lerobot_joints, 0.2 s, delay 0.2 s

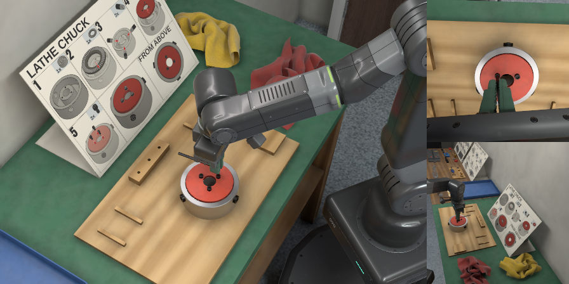R joints 15 17 91 0 72 33, 436 -168 110, 0 0 -100, 74 67 0, 4. Torso joints 347. Camera 715 489 1147, -23 -55 -80, -92 39 -1
{"j1.pos": 15.1, "j2.pos": 17.3, "j3.pos": 90.7, "j4.pos": 0.2, "j5.pos": 72.1, "j6.pos": 32.5, "grip.pos": 4, "t1.pos": 346.6}

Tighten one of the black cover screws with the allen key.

{"j1.pos": 15.3, "j2.pos": 17.2, "j3.pos": 91.2, "j4.pos": 0.1, "j5.pos": 71.6, "j6.pos": 66.4, "grip.pos": 0, "t1.pos": 346.4}
